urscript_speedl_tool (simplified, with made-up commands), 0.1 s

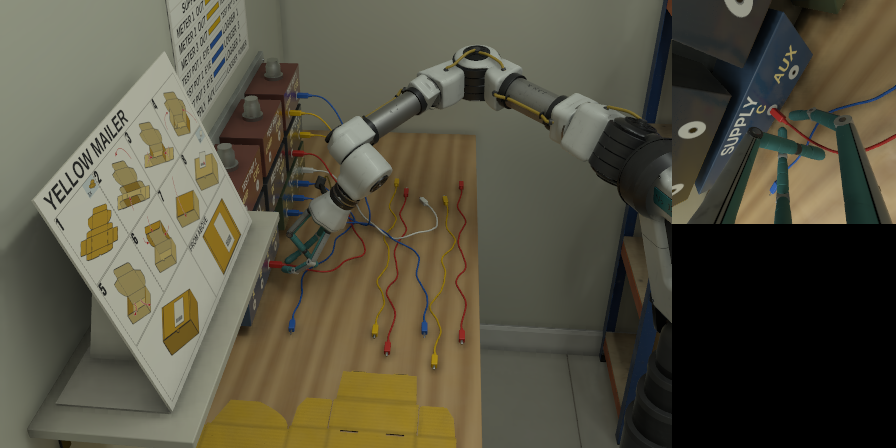R -142 982 1411, -61 79 8, 78 62 -11, 44, tips 0 53 154, 14 7 198, -15 6 197. Base. Camera 1038, -2 53 85, 100 3 0

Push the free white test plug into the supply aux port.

speedl(in_tool([0.000, 0.000, 0.000, 0.00, 0.00, 0.00]), a=5)
rq_move(194)
set_thumb([0.000, 0.000, 0.000])
set_index([-0.033, -0.018, 0.000])
set_middle([0.042, -0.007, 0.000])
set_base([0.000, 0.000, 0.00])
